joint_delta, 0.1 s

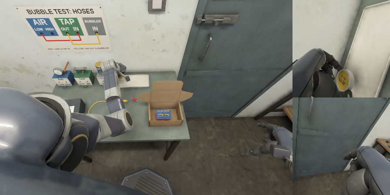R joints 27 2 1 138 27 -95 0, 391 -240 253, 24 25 -94, 96 -16 21, 72, tips 15 -12 123, 15 105 124, 6 43 74, -10 40 66, -21 39 59. L joints 8 36 36 62 -5 -53 -54, 588 470 51, 2 34 -94, -100 5 0, 27, tips 15 -17 124, 15 -75 125, 7 -43 69, -9 -40 61, -21 -40 55. Torso joints 694. Base. Head 26 55. Camera 99 33 705, 52 25 -82, 44 -90 0

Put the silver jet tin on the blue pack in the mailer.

R500500500500500500500499t500500500i500500501m500500500r500500500l500500500 L499508497520494472505485t501486498i501512498m500500497r500500498l500500498 B500500500
